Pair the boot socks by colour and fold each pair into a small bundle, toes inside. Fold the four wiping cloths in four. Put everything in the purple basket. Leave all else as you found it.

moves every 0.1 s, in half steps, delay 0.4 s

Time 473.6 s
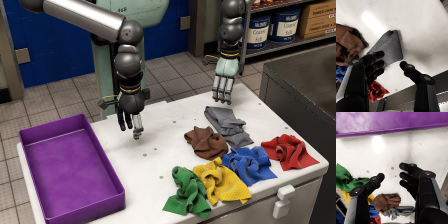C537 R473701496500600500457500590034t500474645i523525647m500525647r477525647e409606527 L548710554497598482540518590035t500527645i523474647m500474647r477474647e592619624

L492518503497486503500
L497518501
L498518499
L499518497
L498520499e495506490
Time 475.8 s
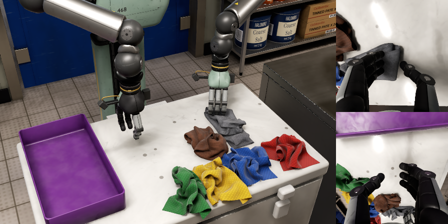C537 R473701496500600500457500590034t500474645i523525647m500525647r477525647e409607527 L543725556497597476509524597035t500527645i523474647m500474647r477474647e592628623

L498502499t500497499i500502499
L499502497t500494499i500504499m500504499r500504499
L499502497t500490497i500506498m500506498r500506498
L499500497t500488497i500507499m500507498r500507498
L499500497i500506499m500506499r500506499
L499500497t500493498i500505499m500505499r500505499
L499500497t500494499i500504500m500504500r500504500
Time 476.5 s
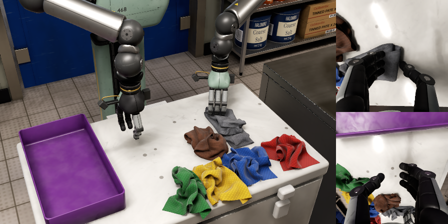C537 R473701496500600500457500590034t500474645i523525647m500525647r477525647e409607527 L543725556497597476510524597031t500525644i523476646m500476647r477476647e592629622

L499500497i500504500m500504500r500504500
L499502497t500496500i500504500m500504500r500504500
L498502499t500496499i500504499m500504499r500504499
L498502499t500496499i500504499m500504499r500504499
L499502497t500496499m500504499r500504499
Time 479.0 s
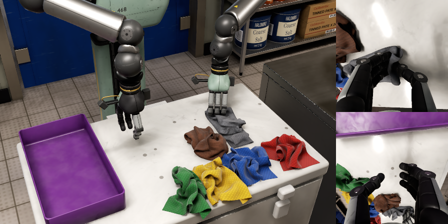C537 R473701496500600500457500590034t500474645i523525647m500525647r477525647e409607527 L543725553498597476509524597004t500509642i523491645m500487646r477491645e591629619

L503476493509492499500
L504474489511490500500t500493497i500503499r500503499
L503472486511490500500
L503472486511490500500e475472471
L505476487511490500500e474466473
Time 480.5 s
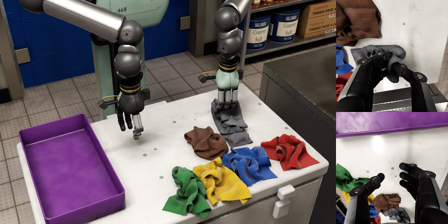C537 R473701496500600500457500590034t500474645i523525647m500525647r477525647e409606527 L547710542498600504483495598004t500509642i523493645m500487647r477492644e576613603

L510502474510484502500e444510455
L510504474511484500500m500508497e442518456
L509508476511484500500e435530451
L509510478510484502500e434532455
L510508480508486501500e432532459
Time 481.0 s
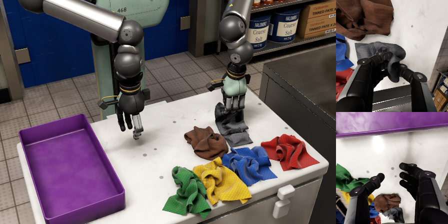C537 R473701496500600500457500590034t500474645i523525647m500525647r477525647e409607527 L550709535493598516469482594004t500508642i523493645m500487647r477492644e565612594

L508508484506488500500e440534466
L507510488503490499500
L505508491501494498500e457550477
L501506498501496498500e456562476
hold
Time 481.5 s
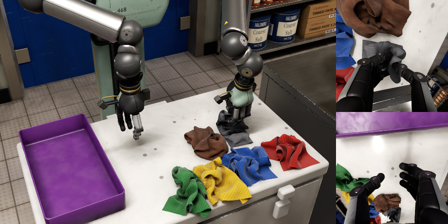C537 R473701496500600500457500590034t500474645i523525647m500525647r477525647e409606527 L553711527488596525456472585004t500508642i523493645m500487646r477493644e546620581

L497500507
L498498510500500500500
hold
hold
L500500506
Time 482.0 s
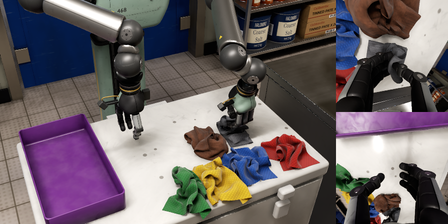C537 R473701496500600500457500590034t500474645i523525647m500525647r477525647e409607528 L554713525488596526452471583004t500508642i523493645m500487646r477493644e540628578

hold
hold
hold
hold
hold
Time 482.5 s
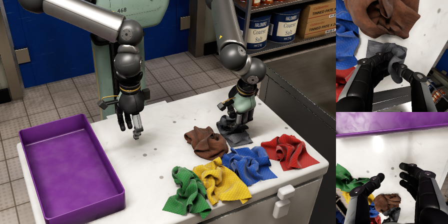C537 R473701496500600500457500590034t500474645i523525647m500525647r477525647e409607528 L554713525488596526452471583004t500508642i523493645m500487646r477493644e540628578

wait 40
L500504504496500499500
L504508501493500497500
L506508502491500496500e537492514
L504506500489500496500e540486518
L505506498489502496500
L503506497489502496500
L501506496489500496500
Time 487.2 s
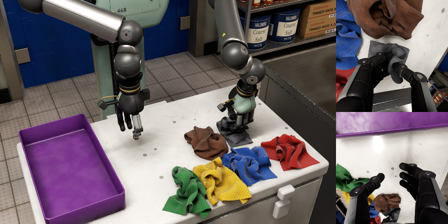C537 R472701496500600500457500590034t500474645i523525647m500525647r477525647e409607528 L554714524489597523451475584004t500508642i523493645m500487647r477493644e543628579

L504506495489500496500e521488512
L503504499
hold
hold
hold
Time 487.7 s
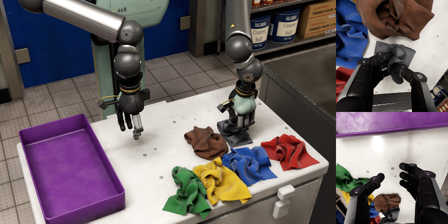C537 R473701496500600500457500590034t500474645i523525647m500525647r477525647e409606527 L555716522493599513451485586004t500508642i523493645m500487647r477493644e554624584

hold
L501498503498500499500r500502500
L502498501496500499500t500498499i500498500m500504498r500498500
L501498498496500499500t500507501i500492501m500497499r500492501
L501498498t500514503i500487502m500493500r500487502
L501498498496500499500t500514503i500488502m500492501r500488502
L501498498t500511502i500493501m500494501r500493501
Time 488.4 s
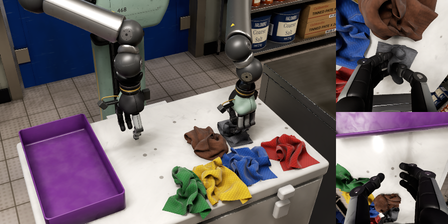C537 R473701496500600500457500590034t500474645i523525647m500525647r477525647e409606528 L556717521494599511451487586004t500508642i523493645m500487647r477492645e556623585

L501496498497500497500t500505500
L500496500t500502500
L500496500496500499500
L503498499
L502498501498500499500
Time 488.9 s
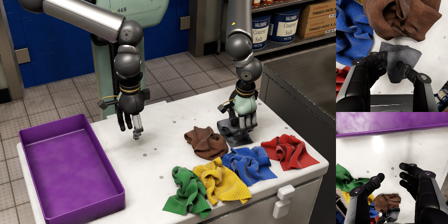C537 R473701496500600500457500590034t500474645i523525647m500525647r477525647e409606528 L556717520496600508451490587023t500521645i523480647m500480647r477480647e557622586

hold
hold
hold
hold
hold
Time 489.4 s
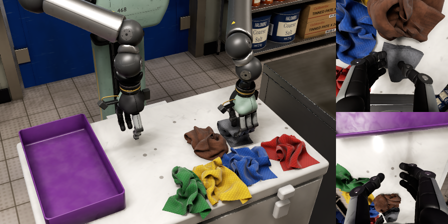C537 R473701496500600500457500590034t500474645i523525647m500525647r477525647e409606527 L557716518497600506451493587026t500522645i523479647m500479647r477479647e557622586

hold
L500498504
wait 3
L504496495496502499500
L509492487494502498500
L510488485493502497500
L507484488493504497500t500502500i500498500m500499500r500498500
L507478494494506498500t500504500i500496500m500496500r500496500
L506474500496506499500i500496500
L509464505496510499500
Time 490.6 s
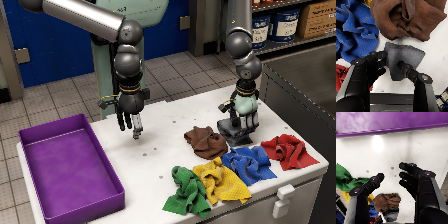C537 R473701496500600500457500590034t500474645i523525647m500525647r477525647e409606527 L558715516498600504452496588026t500523645i523479647m500479647r477479647e557621586

L512454509498514499500
L515456512500516500500
L518464514500516500500
L520476516502524501500
L521484519502532501500
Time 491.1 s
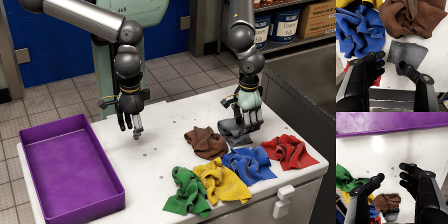C537 R473701496500600500457500590034t500474645i523525647m500525647r477525647e409606527 L560709514500600500457500590033t500526645i523476647m500475647r477476647e558618588

L521490523500536500500
L522490528500534500500
L523492535500536500500e519480522
L524492537500536500500e520478525
L525492542500536500500
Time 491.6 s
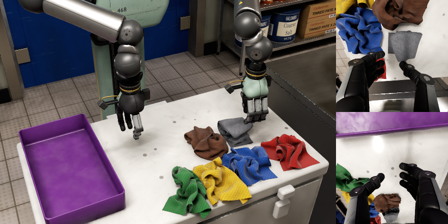C537 R473701496500600500457500590034t500474645i523525647m500525647r477525647e409606528 L565701518500600500480500598034t500526645i523475647m500475647r477475647e562611592

L525494546500534500500
L527496551502534501500e534496534
L529496554502536501500e537500538
L530496556500538500500
L530496561500536500500
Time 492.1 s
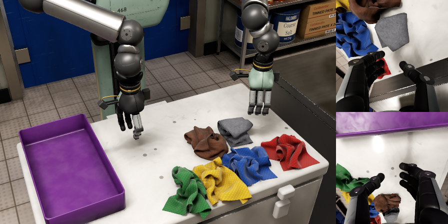C537 R473701496500600500457500590034t500474645i523525647m500525647r477525647e409606527 L572699527500600499514501599034t500526645i523475647m500475647r477475647e570604602

L532496566500536500500e538500551
L531496564502534501500e536506550
L519498540502520501500
hold
L497498501
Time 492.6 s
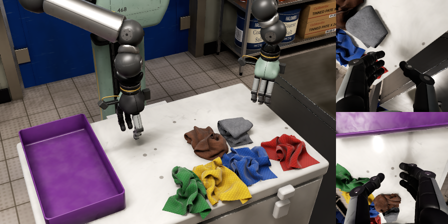C537 R473701496500600500457500590034t500474645i523525647m500525647r477525647e409606527 L579699540500600499543501590034t500526645i523475647m500475647r477475647e579603612

hold
R502498505t500498500i500501500m500501500r500502500 L497498503500500500500
R528498528496502499500t500495500i500505500m500505500r500505500 L502496507500504500500
R554498549492504499500t500492500i500508500m500508500r500508500 L506494511500508500500
R565498555490506498500t500492500i500508500m500508500r500508500 L508494512500510500500
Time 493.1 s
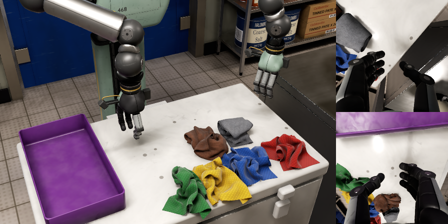C537 R473701496500600500457500590034t500474645i523525647m500525647r477525647e409606527 L584698549500600500557500582034t500526645i523475647m500475647r477475647e584603620

R568498556490506498500r500505500 L508496514500510500500
R565500553491506496500 L508496514500510500500
R562500550491504496500 L506494513500510500500
R560500549491504496500e558496512 L506494513500510500500
R561498547491506496500 L508494514500510500500
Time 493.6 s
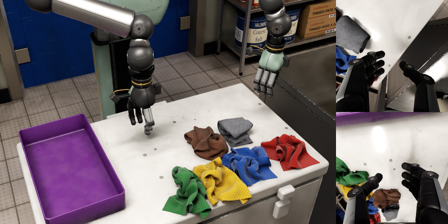C537 R482701504501600495460505591046t500468645i523532647m500532647r477531647e414606528 L585698550500600500561500579034t500526645i523475647m500475647r477475647e585602622

R560498545491506496500 L508494514500510500500
R557500541491506496500e562490524 L506494513500510500500
R556500539491506496500e565482532 L506494513501512498500
R554498534491504496500e561490530 L508494514501510498500
R552498531491504496500 L508494514500510500500
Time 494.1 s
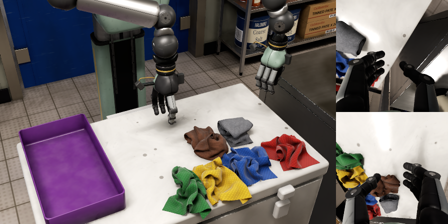C537 R500701517503599486465514593051t500465645i523534647m500534647r477533647e428606530 L587697553500600500568500573034t500526645i523475647m500475647r477475647e586602625

R553498529491504496500 L508494514500510500500
R553504529491504496500 L507494516500510500500
R556508528491504496500 L509492516500512500500
R559510529491504496500 L511492517500512500500
R562514528491504496500 L512492520500512500500
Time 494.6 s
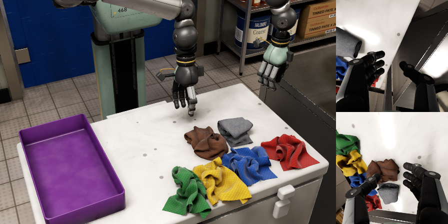C537 R516701526505597478470523593051t500465645i523534647m500534647r477533647e445603537 L590696557500600500575500566034t500526645i523475647m500475647r477475647e587601628

R559518525491504496500 L511494521500512500500
R553520523491504496500 L510492519500512500500
R548520521491504495500 L509492516500512500500
R545520517490502494500 L507492516501512498500
R535520514489502496500 L505494515501512498500
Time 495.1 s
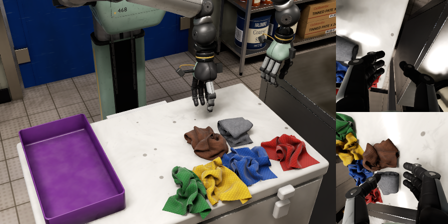C537 R535704534506595468475532591051t500465645i523534647m500534647r477533647e464608549 L594695561500600500583500556034t500526645i523475647m500475647r477475647e589600633

R528522511491504496500 L505496510500512500500e507510503
R516520504493504497500 L503496508500510500500e506512500
R506520500495502496500 L500498504500506500500
R501520496
R498518495
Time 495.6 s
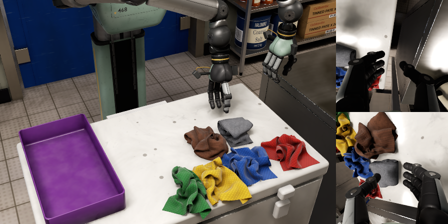C537 R546709538508592461478540589051t500465645i523534647m500534647r477533647e474614556 L596693565500600500588500548034t500526645i523475647m500475647r477475647e589599636

R499518497
R499518497
R500518496
R500520496e503528497
R499520497e507532498
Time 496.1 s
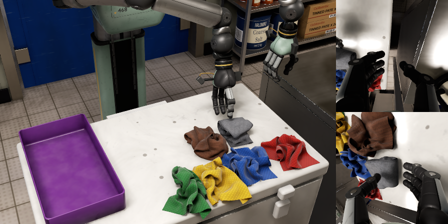C537 R549715538509590457481544588051t500465645i523534647m500534647r477533647e477618559 L597693566500600500590500543034t500526645i523475647m500475647r477475647e590601637

R497518497e506526500
R496512499e503520499
hold
R497498501
hold
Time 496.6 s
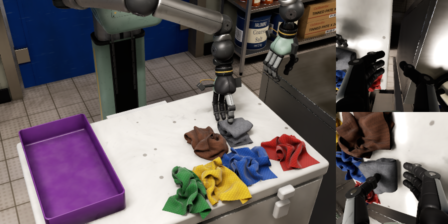C537 R550721537509590457481544588051t500465645i523534647m500534647r477533647e478624558 L597693566500600500590500543034t500526645i523475647m500475647r477475647e591601637

hold
hold
L496498499
L494496498
hold
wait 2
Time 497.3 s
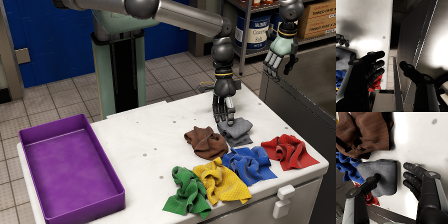C537 R550723536509590457481544588052t500464645i523534647m500534647r477533647e478626558 L597693566500600500590500543034t500526645i523475647m500475647r477475647e590601637

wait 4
R498500499t500502500i500498500m500498500r500498500
R499500497t500503500
R497500497t500508498i500495499m500496499r500496499
R497500497t500503500i500497500m500497500r500497500
Rt500504500i500495500m500495500r500496500
R498500499i500498500m500499500r500498500
R499502497t500501500r500499500
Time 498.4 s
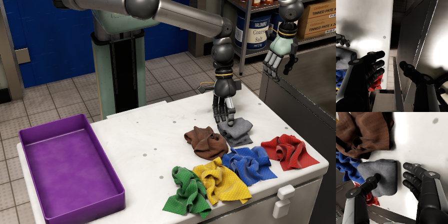C537 R550723536509590457481544588050t500465645i523533647m500533647r477533647e478626558 L597693566500600500590500543034t500526645i523475647m500475647r477475647e590601637

R497502497t500503500i500497500m500497500r500497500
R497500497t500505500i500495500m500496500r500495500
R497500497i500495500
R497500497t500504500i500495500m500496500r500495500
R499500497t500505500i500495500m500496500r500495500
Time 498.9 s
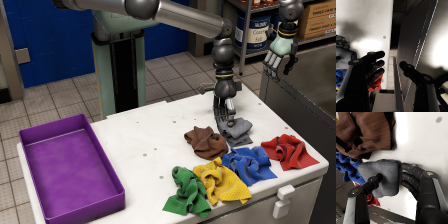C537 R551723535509590457481544588042t500470645i523528647m500529646r477529646e478627558 L597693566500600500590500543034t500526645i523475647m500475647r477475647e590601637

R499502497i500495500m500496500r500495500
R497502497t500505500i500495500m500496500r500495500
R497502497t500505500i500496500m500496500r500495500
Rt500505500i500495500m500496500r500495500
R499502497t500505500m500496500r500496500
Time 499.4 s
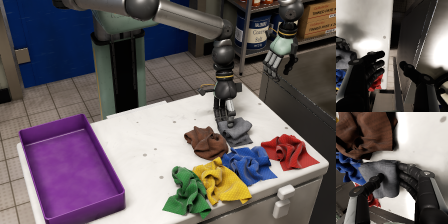C537 R551724534509590457481544588033t500474645i523522647m500524646r477523646e478627558 L597693566500600500590500543034t500526645i523475647m500475647r477475647e590601637

R499502497t500503500i500495500m500495500r500495500
R499504497t500500499m500495500
R499504497i500495500m500495500r500494500
R497504497m500495500e503516499
R497504497t500501500m500495500e500520496
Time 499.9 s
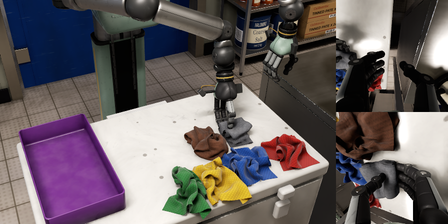C537 R551724533509590457481544588024t500477645i523516647m500520646r477517647e478627558 L597693566500600500590500543034t500526645i523475647m500475647r477475647e590601637

R497504497500500500500t500501500m500495500
Rt500507498i500497499m500498499r500496498
R497502501t500513496i500494498m500496498r500493497 L497498501
Rt500517494i500492497m500494497r500491497
hold
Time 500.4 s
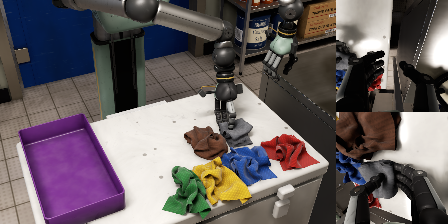C537 R551724532509590457481544588021t500475645i523511647m500514647r477512647e478629557 L597693566500600500590500543034t500526645i523475647m500475647r477475647e590600637

Rt500513496m500494498
Ri500496498
hold
Rm500494498r500495498
Rt500511496i500496499
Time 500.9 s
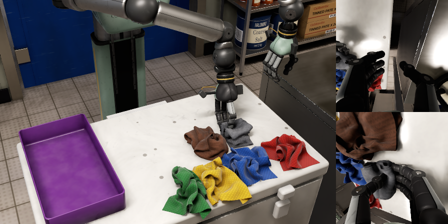C537 R551725532509590457481544588012t500481643i523506645m500511646r477506645e478629557 L597693566500600500590500543034t500526645i523475647m500475647r477475647e590601637

hold
Rm500493498
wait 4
Rt500512496
hold
R497500501
R497496501
R497490501r500495498
R497486501
R497482501i500496499m500493498
R496478500r500495498
R496474500498500499500m500492498
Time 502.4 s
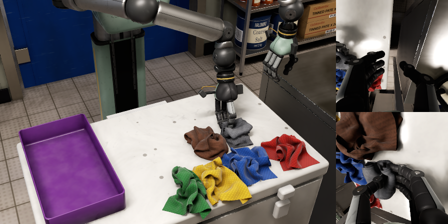C537 R551724532509590457481544588010t500483643i523504645m500511646r477505645e478629557 L597693566500600500590500543034t500526645i523475647m500475647r477475647e590601637

R495472502494498498500t500510496r500495498
R495470502494498498500t500511496m500492497
R496468500494498498500i500497499r500495498
R496464500494498500500
R494460500492498499500m500492497
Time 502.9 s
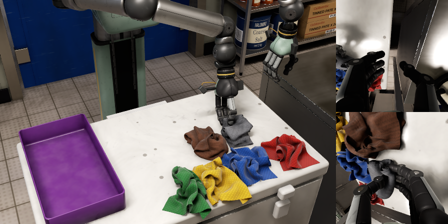C537 R551719532510589456481545587008t500484643i523502645m500511646r477504645e477625556 L597693566500600500590500543034t500526645i523475647m500475647r477475647e590601637

R494458500493498497500r500494498
R494456498494498498500
R492452499494498500500i500497499
R492450499494498500500
R492448499494498498500m500491497
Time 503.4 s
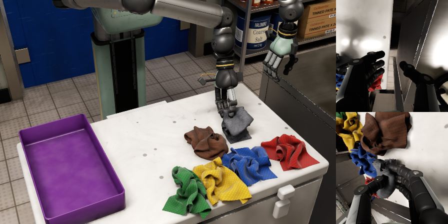C537 R551711532511587451479550584008t500485643i523502645m500510646r477504645e475620556 L597693566500600500590500543034t500526645i523475647m500475647r477475647e590601637

R492444499493498497500
R492458499494498498500
R496482500
hold
hold
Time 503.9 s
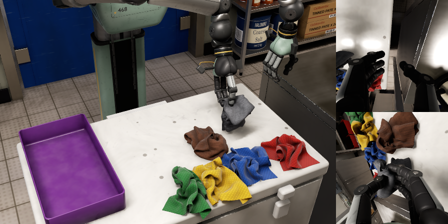C537 R549698531514584447478555581008t500484643i523501645m500510646r477503645e473612556 L597693566500600500590500543034t500526645i523475647m500475647r477475647e590601637

hold
R495498502
hold
hold
hold
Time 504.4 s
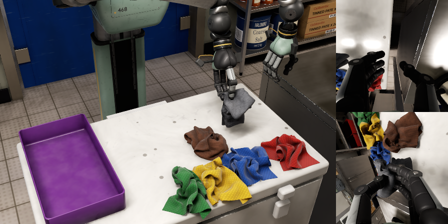C537 R549693531515582445478557579008t500484644i523501645m500510646r477503645e471609556 L597693565500600500590500543034t500526645i523475647m500475647r477475647e590601637

hold
hold
hold
hold
hold
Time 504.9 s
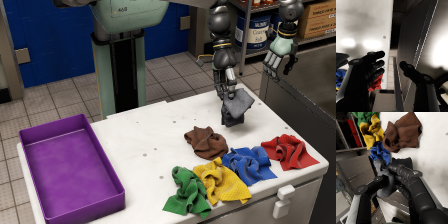C537 R549693531515582445478557579008t500484644i523501645m500510646r477503645e471609555 L597693566500600500590500543034t500526645i523475647m500475647r477475647e590601637

hold
hold
hold
hold
hold
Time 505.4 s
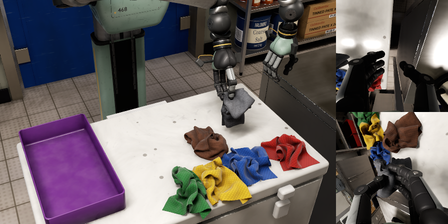C537 R549693531515582445478557579008t500484644i523501645m500510646r477503645e471609555 L597693566500600500590500543034t500526645i523475647m500475647r477475647e590601637

hold
hold
hold
hold
hold
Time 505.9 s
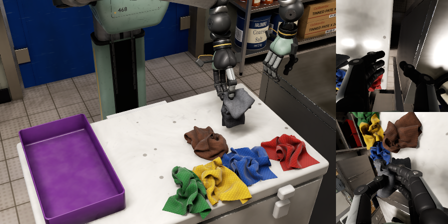C537 R549693531515582445478557579008t500484644i523501645m500510646r477503645e471609555 L597693566500600500590500543034t500526645i523475647m500475647r477475647e590601637

R476488489500498500500e484470498
R454478476e463456484
R442474467500498500500e451464471
R444478468500496500500i500497499e450474468
R446478468e452464479
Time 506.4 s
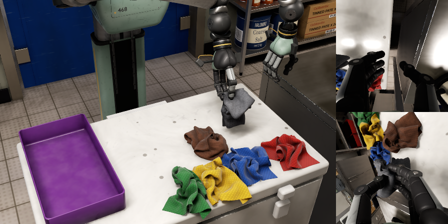C537 R549693531515582445478557579008t500484644i523501645m500510646r477503645e471609555 L597693566500600500590500543034t500526645i523475647m500475647r477475647e590601637

R448478469500498500500e451462483
R444476468500498500500t500512495e445472477
R443478465500496500500e444482474
R443482463e444486474
R443482463500498500500
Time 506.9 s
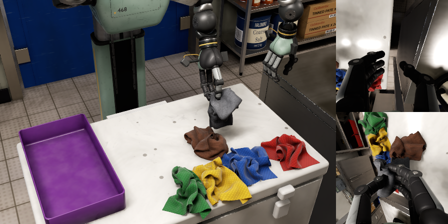C537 R536687523516582445476557579008t500484644i523501645m500510646r477503645e459598549 L597693565500600500590500543034t500526645i523475647m500475647r477475647e590601637

R443484463500498500500
R443486463500496500500
R444488461
R442490461500498500500e439508474
R442494461500498500500
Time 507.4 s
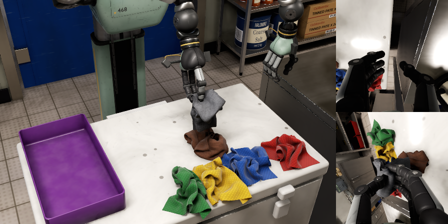C537 R522682513518582446474557578008t500484644i523500645m500510646r477503645e443592543 L597693565500600500590500543034t500526645i523475647m500475647r477475647e590601637

R442498461500496500500
R441498458
R436498454500498500500
R433498451500498500500
R431498446500496500500e429510494
